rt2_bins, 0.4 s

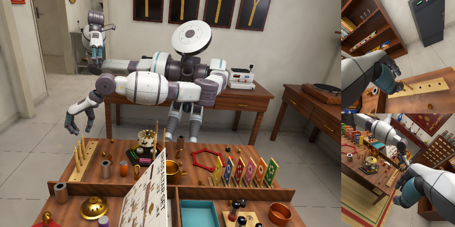R 422 -477 1154, 0 0 -100, 94 34 0, 24, tips 21 35 153, 30 80 155, 6 81 154. L 794 -375 942, 1 0 -100, -49 87 -1, 25, tips 22 -35 153, 29 -80 154, 6 -81 154. Base. Camera 1547 155 1475, -88 -15 -44, -21 97 8

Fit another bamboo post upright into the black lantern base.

0 128 128 128 128 128 128 203 128 128 128 128 128 128 128 128 128 129 128 87 130 128 128 202 128 128 128 128 128 128 128 128 128 128 128 128
